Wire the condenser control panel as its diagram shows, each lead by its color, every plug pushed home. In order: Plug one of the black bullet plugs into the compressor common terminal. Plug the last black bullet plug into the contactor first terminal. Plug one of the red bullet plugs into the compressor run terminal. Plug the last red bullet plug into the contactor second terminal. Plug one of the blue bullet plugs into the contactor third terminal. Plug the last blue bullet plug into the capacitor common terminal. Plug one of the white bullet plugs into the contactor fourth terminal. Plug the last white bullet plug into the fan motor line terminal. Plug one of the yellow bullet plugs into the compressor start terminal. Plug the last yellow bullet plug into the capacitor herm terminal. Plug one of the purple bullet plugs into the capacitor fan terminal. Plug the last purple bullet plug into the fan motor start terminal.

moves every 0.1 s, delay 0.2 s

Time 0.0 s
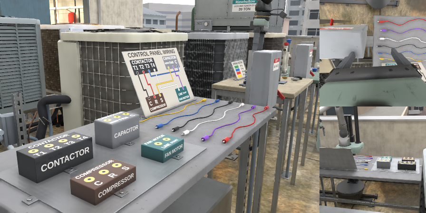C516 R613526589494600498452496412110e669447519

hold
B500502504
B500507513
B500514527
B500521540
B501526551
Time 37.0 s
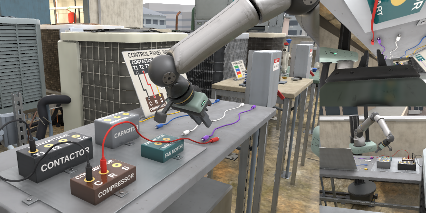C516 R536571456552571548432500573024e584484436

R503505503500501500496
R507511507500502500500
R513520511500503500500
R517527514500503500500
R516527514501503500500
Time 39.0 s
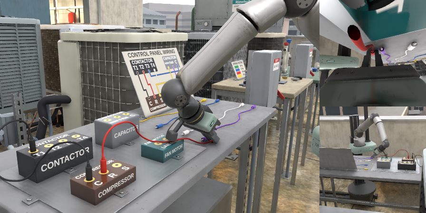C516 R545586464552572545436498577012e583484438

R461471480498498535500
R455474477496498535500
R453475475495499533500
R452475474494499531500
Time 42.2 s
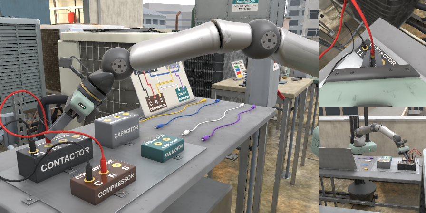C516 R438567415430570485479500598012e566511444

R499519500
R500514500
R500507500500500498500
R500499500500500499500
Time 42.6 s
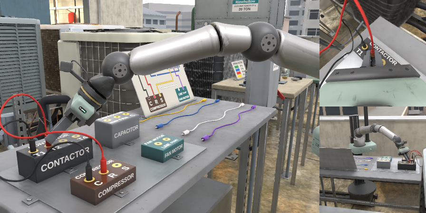C516 R438568415430570485479500598012e565512444

R500498500500500500500
R500497500
hold
hold
R500497500500500500511
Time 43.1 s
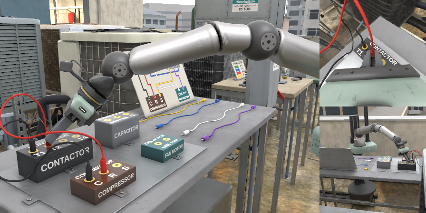C516 R438568415431570485479500598012e566512444

hold
R501499500
hold
R504499501
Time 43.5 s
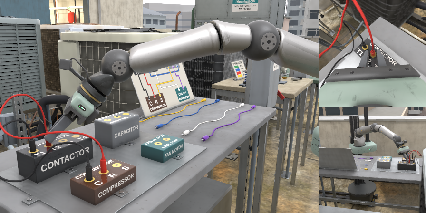C516 R438567415431570485479500598023e566512444

R510494502
R519487504500501500500
R530481507499501500500
R537479513494504498500
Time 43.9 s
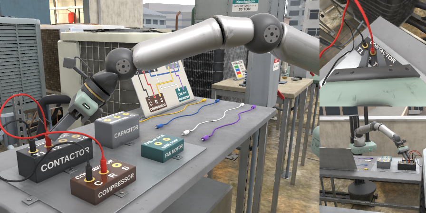C516 R441566416431570485479500598023e567507445

R538483522488509496500
R535491529482513494500
R533496533477517491500
R531499537474520489500
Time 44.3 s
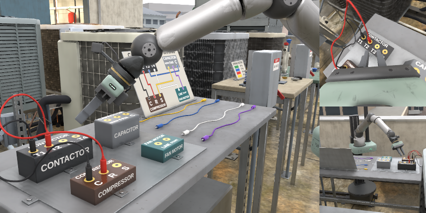C516 R457558423431571482489514598023e578485449

R531500537474520489500
R531499538474521488500
R531498537474521487500
R530499537474520487500
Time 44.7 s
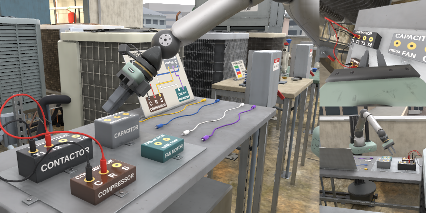C516 R471557439436573475522549585023e586474466

R530499538475520486500
R530500538476521485500
R529502537476521485500
R526507539476521485500
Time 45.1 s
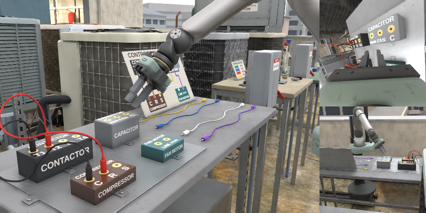C516 R484556456442574466556567549023e595468481

R522511540477521484500
R519514540478520483500
R519517540478520483500
R519517541479521483500
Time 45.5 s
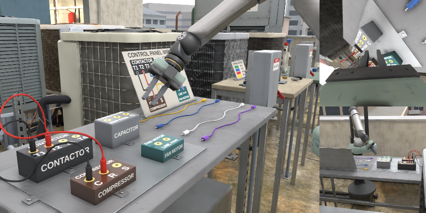C516 R495560473447574458581559503023e601466491

R518517541479521482500
R518516540480519481500
R517516539481518481500
R515513532484516484500
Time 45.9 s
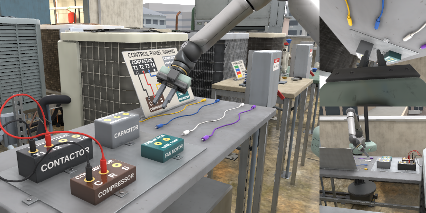C516 R503567491453572449587529460023e601470499

R510509522490511489500
R506505512495506494500
R502502505
hold
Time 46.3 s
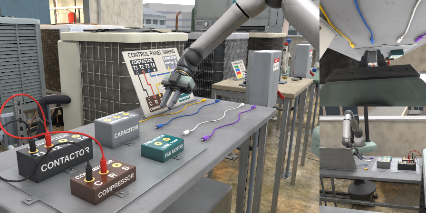C516 R509572504457571444580501440023e599475506

R500500499500500500500
R500500499
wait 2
R498505498
R496511495500499500500
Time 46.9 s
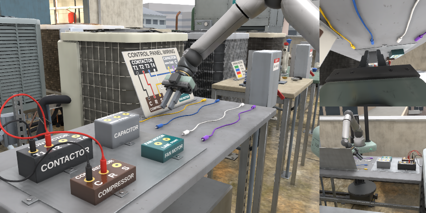C516 R509572504457571444579500439023e598475506

R492519490500498500500
R490525488500497501500
R490525488
R492520490
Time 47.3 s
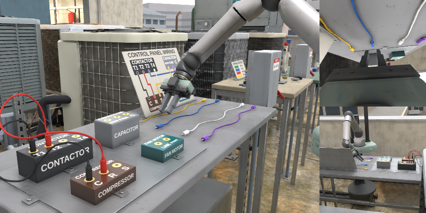C516 R506578501458571443581500441023e594480507

R495513492
R497508496500500500500
R499503499
R500501500500500500477
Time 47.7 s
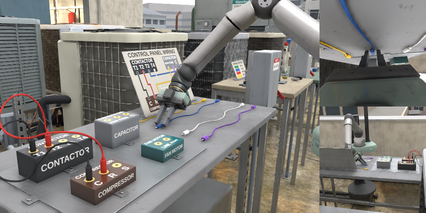C516 R503586497459571442581500442023e591484508

hold
hold
hold
R499500499501499500500
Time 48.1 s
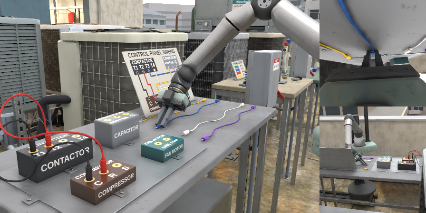C516 R503586497459570442581500442012e590484508

R499494497503497503500
R499486492507495506500
R500477482513490511500
R499473470518485515500
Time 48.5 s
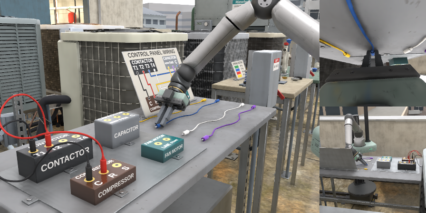C516 R503585496458571443583505444012e591483508

R498477459521483517500
R498483451522482517500
R498486448523482516500
R499486448524481515500
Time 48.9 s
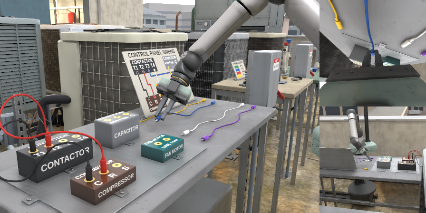C516 R502575481452575454588537470012e597472499

R499486447524480512500
R498487448524480508500
R495488450525480507500
R488489454525480509500
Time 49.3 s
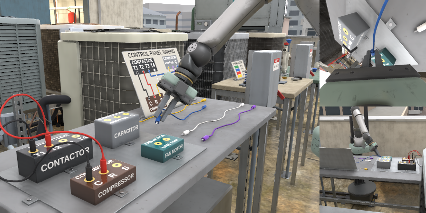C516 R502568458448579467580558514012e601464486

R474490463525480510500
R460492471526480511500
R452494475526480512500
R448495477526481512500
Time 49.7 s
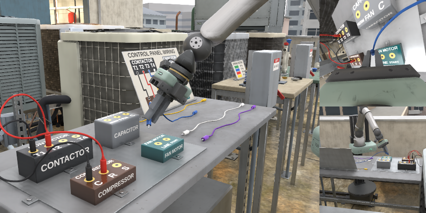C516 R494564440445581481560554559012e600462463

R447496479527481511500
R447496479527481509500
R448496481526483506500
R449499484524486504500
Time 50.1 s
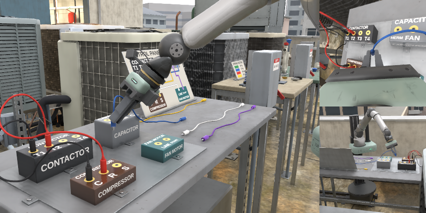C516 R471561429435576495529531590012e591473444

R453504489518490503500
R460507496510494502500
R472508502504497501500
R483507503
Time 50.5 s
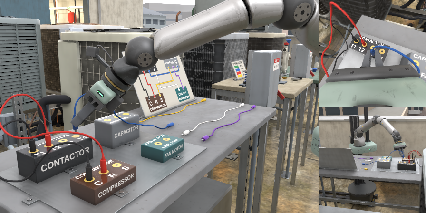C516 R450561422430572506510502600012e579492433

R492504502
hold
hold
hold
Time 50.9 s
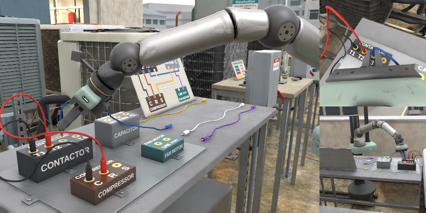C516 R443563423430571506508500600012e572503435

hold
R501504501
R501509501500500501500
R500511500
R500512499
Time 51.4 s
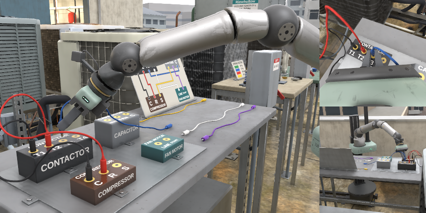C516 R444564423430571506508500600012e572503435

R500516500500500498500
R500521500500500497500
R500520500
R500518500
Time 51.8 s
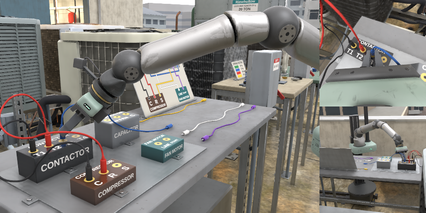C516 R444567423429570506508500600012e572504434

R500506500500501498500
R500499500500500499500
R500497500500500499500
hold
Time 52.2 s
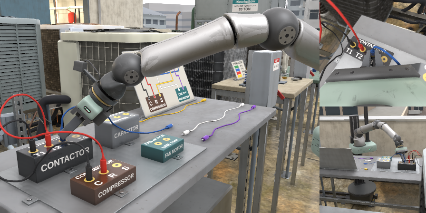C516 R444569423429570506508500600012e572504434

hold
hold
hold
R501497500500500501512
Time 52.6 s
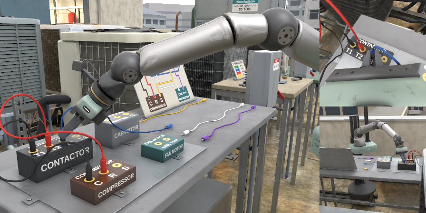C516 R444569423430571506508500600012e572505434

hold
hold
hold
R503499500
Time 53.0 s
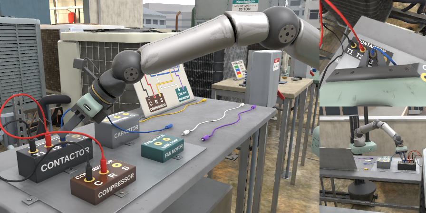C516 R444567423429570506508500600024e572504434

R510494499
R520487498
R532480499502500499500
R538479505506499498500
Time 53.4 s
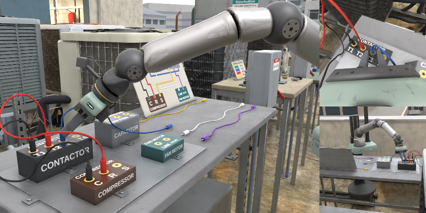C516 R447566423429570506508500600024e574501433

R537484515511497496500
R533491525516496494500
R530496532520495491500
R529499535522494487500
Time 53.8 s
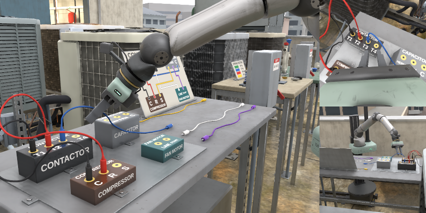C516 R462558427431572512505488599024e586485430

R529500538521494485500
R530499538519493483500
R530500536517493480500
R530501536516493477500
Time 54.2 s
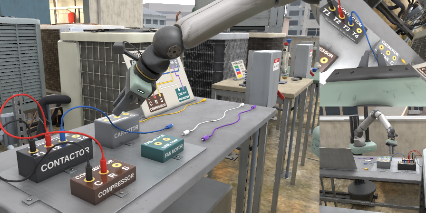C516 R476557443443577529490458590024e592478430

R529502536514492475500
R527506537511492472500
R523512538509493470500
R520516538506493468500
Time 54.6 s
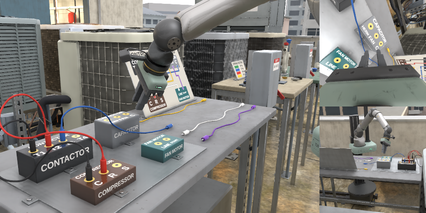C516 R489558459467584542463447576024e592474437

R520518537504493466500
R520517537501494465500
R519516535499494465500
R516513529498496470500
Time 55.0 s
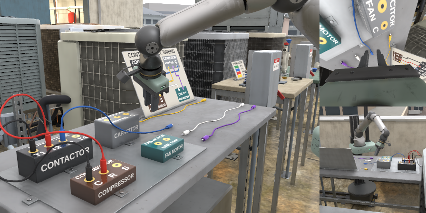C516 R498564476506587549433467566024e582482446

R511509519498497479500
R507504511499498488500
R503501505500500495500
hold
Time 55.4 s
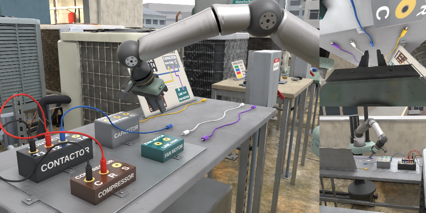C516 R504569487536580548422498562024e570497455

R500500499500500500500
hold
hold
R503506503500497500500
R507512507500495500500
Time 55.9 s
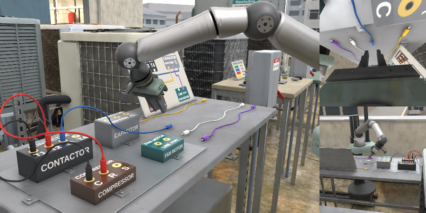C516 R504569487538579548422500562024e569499455

R511521511500493500500
R514529514500493500500
R512530513500495500500
R509526512
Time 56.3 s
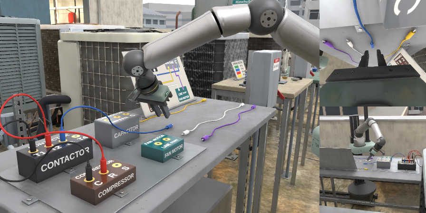C516 R508577491534579551417500556024e571496455

R505518508
R503510505
hold
R501502501500500500477
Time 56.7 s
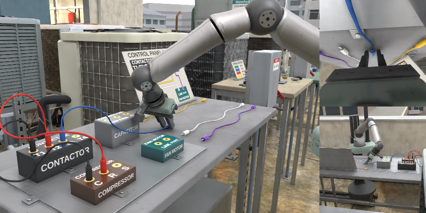C516 R511586495533579552415500553024e570496456

hold
hold
hold
R500501501500500501500
R497495502501501505500
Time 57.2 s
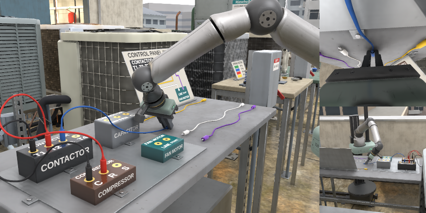C516 R511587496532579552415500553012e570496456

R493487504501503512500e509484495
R487475505501506521500
R481464505502508528500
R479458507501509532500
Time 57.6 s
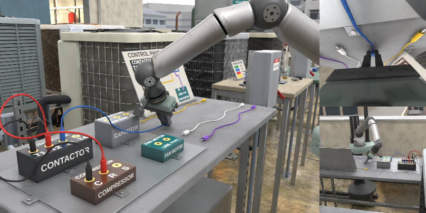C516 R509583497523582552418488556012e573492455

R479455507499510533500
R480454507496510532500
R479455505494510531500
R476458503492511529500
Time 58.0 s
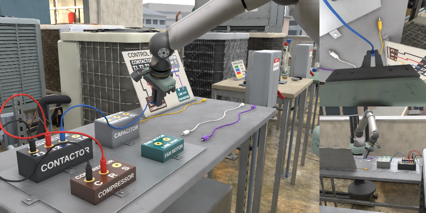C516 R500564500490586550441454567012e584477454

R471463501491511528500
R463472496489510527500
R457481491487509526500
R459489485485509525500
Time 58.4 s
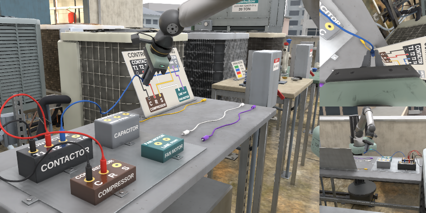C516 R488547500460581543477446581012e594468455

R467495478483509523500
R480504467481509521500
R491512459480508518500
R500517457481507514500
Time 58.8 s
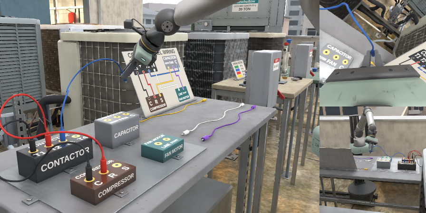C516 R472542492437571532507465593012e592469455

R505521462482506510500
R509525473487504507500
R512527484493502504500
R510523492498500504500
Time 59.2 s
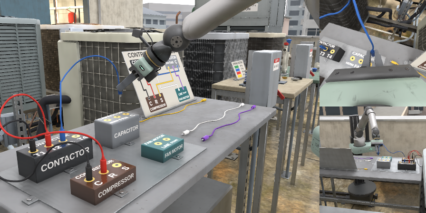C516 R473551475427565519521495598012e594469449

R507515497500499504500
R504507499500500503500
hold
hold
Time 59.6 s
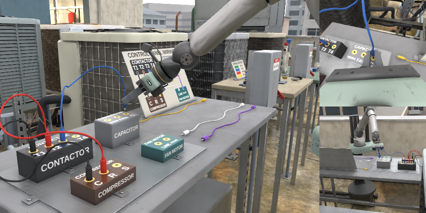C516 R477559472423561517522500598012e593470447

hold
hold
hold
R500503500
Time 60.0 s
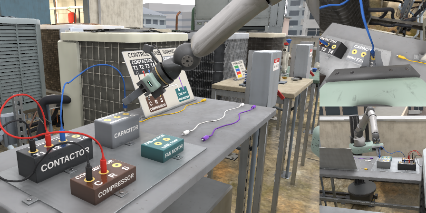C516 R477559472423561518522500597012e593470446

R501506500500499499500
R501510500
R501512500
R500516500500500499500
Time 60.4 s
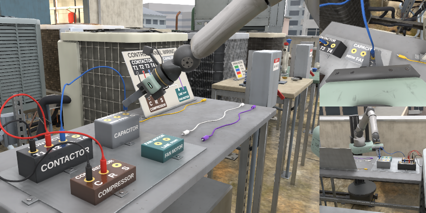C516 R477561472423561517522500598012e593470446

R500520500499500497500
R500519500
R501515500
R501505500500500497500
